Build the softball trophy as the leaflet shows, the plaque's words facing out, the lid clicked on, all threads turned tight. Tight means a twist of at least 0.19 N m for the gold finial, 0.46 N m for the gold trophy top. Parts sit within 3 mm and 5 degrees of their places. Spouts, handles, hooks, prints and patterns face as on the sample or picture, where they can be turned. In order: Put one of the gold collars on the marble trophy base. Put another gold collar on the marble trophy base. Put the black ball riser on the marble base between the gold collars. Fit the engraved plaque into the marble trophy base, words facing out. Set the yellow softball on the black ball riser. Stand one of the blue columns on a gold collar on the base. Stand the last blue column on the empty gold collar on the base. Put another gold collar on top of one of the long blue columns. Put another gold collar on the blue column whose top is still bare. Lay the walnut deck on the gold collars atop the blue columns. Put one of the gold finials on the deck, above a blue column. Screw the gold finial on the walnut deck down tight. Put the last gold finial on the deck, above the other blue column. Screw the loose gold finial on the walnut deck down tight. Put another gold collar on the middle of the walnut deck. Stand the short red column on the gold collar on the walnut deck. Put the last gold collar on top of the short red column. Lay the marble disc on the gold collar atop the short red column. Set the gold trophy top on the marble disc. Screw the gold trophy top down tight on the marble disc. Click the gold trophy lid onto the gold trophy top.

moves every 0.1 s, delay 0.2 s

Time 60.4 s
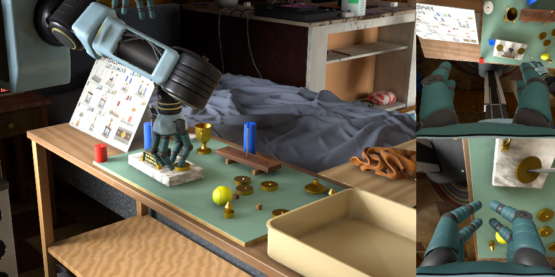C518 R476638613501600501577499564011t519486631i519514631m481514631r481486631e489567539 L444553695500600500570500428112t519566631i519434631m481434631r481566631e369511708

R562501476
R554501482500498500500
R541503488
R525507493
R513508496
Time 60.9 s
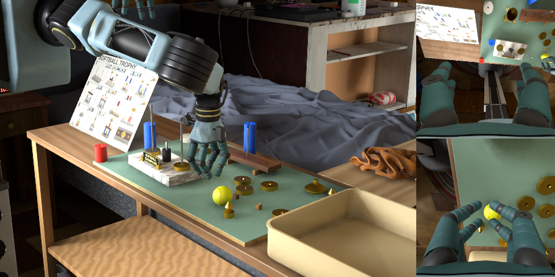C518 R499639602500600500574500567011t519486631i519514631m481514631r481486631e488558531 L444553695500600500570500428112t519566631i519434631m481434631r481566631e369511708

hold
R501503499
R499501500
hold
hold
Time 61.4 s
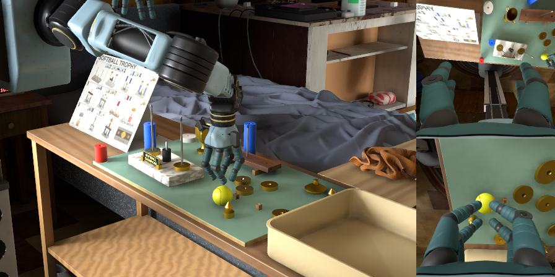C518 R506641600500600500574500567011t519486631i519514631m481514631r481486631e488558531 L444553695500600500570500428112t519566631i519434631m481434631r481566631e369511708

hold
hold
hold
R498499501
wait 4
Rt500488500i500512500m500512500r500488500
Rt500479500i500521500m500521500r500479500
